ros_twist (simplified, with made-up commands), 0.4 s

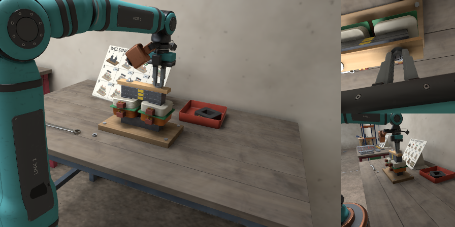R 616 5 224, 0 0 -100, 19 -98 0, 17. Camera -224 -523 520, 81 44 -39, 51 -86 8

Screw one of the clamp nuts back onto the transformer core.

twist: {linear: {x: 0.000, y: 0.000, z: 0.000}, angular: {x: -0.01, y: 0.00, z: 0.01}}
gripper: {position: 0.032}
